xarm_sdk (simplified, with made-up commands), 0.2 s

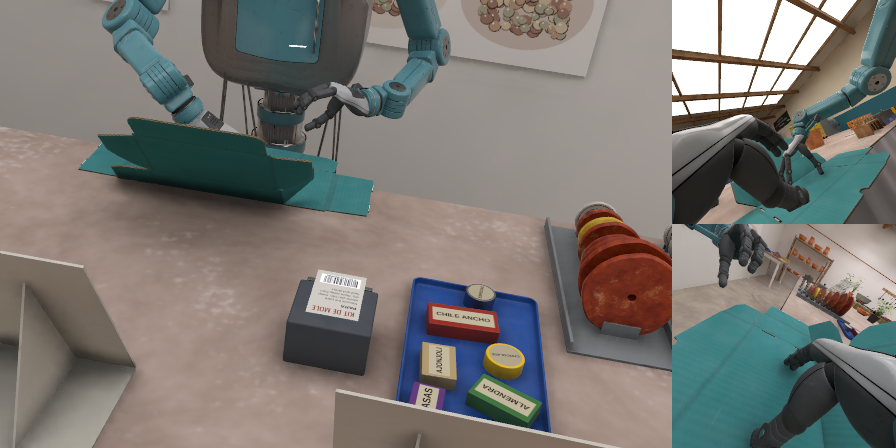R 493 -19 17, -22 8 -97, 17 98 4, 96, tips 16 -9 122, 21 105 124, 5 108 125. L 332 109 92, 41 -73 -55, -58 26 -77, 60, tips 15 -9 124, 21 -84 125, 4 -84 125. Base. Camera 1910 324 747, -87 -6 -50, -14 98 12
right.set_servo_cartesian([492.7, -18.7, 17.0, 177.6, -13.0, 170.7])
right.set_gripper_position(850)
right.move_thumb(15.6, -8.5, 122.4)
right.move_index(21.2, 105.4, 124.3)
right.move_middle(5.1, 107.5, 125.0)
left.set_servo_cartesian([331.7, 108.9, 92.4, -125.6, -18.2, -138.2])
left.set_gripper_position(528)
left.move_thumb(15.3, -9.3, 124.5)
left.move_index(20.7, -83.9, 125.3)
left.move_middle(3.7, -83.9, 125.3)
base.move(0.0, 0.0, 0.0)

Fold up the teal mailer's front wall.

right.set_servo_cartesian([487.1, -19.7, 7.6, 178.1, -14.0, 170.7])
right.move_thumb(19.2, -7.4, 123.2)
right.move_index(21.2, 105.4, 124.5)
right.move_middle(6.1, 105.5, 127.0)
left.set_servo_cartesian([304.7, 93.1, 67.6, -119.3, -11.7, -140.9])
left.set_gripper_position(532)
left.move_thumb(15.5, -8.9, 124.5)
left.move_index(20.7, -83.4, 125.2)
left.move_middle(3.7, -83.8, 125.5)
